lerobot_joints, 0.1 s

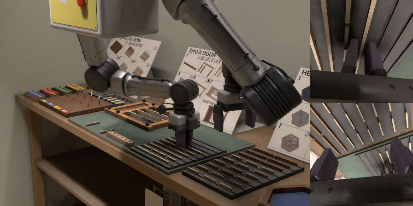R joints 14 47 -51 128 39 -95 -15, 303 -220 153, 0 0 -100, -96 26 0, 94. L joints 18 13 -70 97 21 -91 -21, 291 -8 37, 0 0 -100, 100 0 0, 17. Torso joints 624. Base. Camera -652 -1125 581, 57 78 -27, 80 -59 -1
{"right_j1.pos": 13.6, "right_j2.pos": 47.3, "right_j3.pos": -50.6, "right_j4.pos": 127.7, "right_j5.pos": 39.5, "right_j6.pos": -94.8, "right_j7.pos": -14.6, "right_grip.pos": 100, "left_j1.pos": 17.9, "left_j2.pos": 13.4, "left_j3.pos": -69.7, "left_j4.pos": 97.5, "left_j5.pos": 21.4, "left_j6.pos": -91.2, "left_j7.pos": -21.0, "left_grip.pos": 18, "t1.pos": 624.2, "forward.pos": 0.0, "left.pos": 0.0, "turn_left.pos": 0.0}

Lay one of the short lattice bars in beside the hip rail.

{"right_j1.pos": 13.6, "right_j2.pos": 47.3, "right_j3.pos": -50.6, "right_j4.pos": 127.7, "right_j5.pos": 39.5, "right_j6.pos": -94.8, "right_j7.pos": -14.6, "right_grip.pos": 100, "left_j1.pos": 17.8, "left_j2.pos": 13.4, "left_j3.pos": -69.7, "left_j4.pos": 97.5, "left_j5.pos": 21.4, "left_j6.pos": -91.1, "left_j7.pos": -21.1, "left_grip.pos": 0, "t1.pos": 624.2, "forward.pos": 0.0, "left.pos": 0.0, "turn_left.pos": 0.0}
